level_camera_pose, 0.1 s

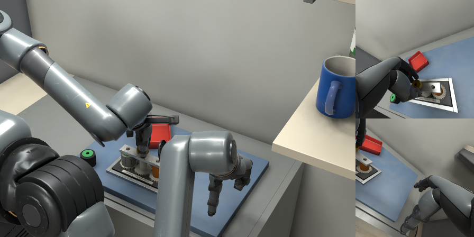R 110 765 788, 0 100 0, 52 0 86, 96, tips 17 -13 122, 29 106 123, 6 107 125, -13 40 67. L -74 776 953, 0 100 0, 3 0 -100, 25, tips 17 -26 123, 25 -68 124, 6 -67 124, -14 -43 56. Camera 885, 1 59 81, 100 -1 0
R527691447500600500552500586096t500500500i500500500m500500500r500500500 L481694488500600500503500400025t500500500i500500500m500500500r500500500

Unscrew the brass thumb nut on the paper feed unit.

L481694489501600500457500410027i500499500m500499500r500501500
